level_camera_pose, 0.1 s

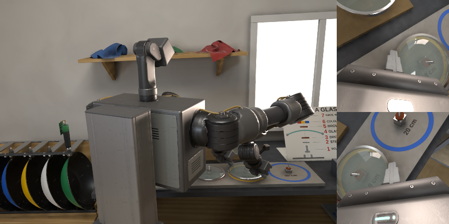R 422 658 1215, 49 77 42, 66 -1 -75, 0. L 293 656 1358, 46 77 44, 68 2 -74, 0. Base. Camera 1497, -1 26 97, 100 5 0
R606664554549577542566499425000 L573664590546577544568502426000 B500500500

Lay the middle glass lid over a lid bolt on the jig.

R605666555548577543567500426000 L574665588547577543567500426000
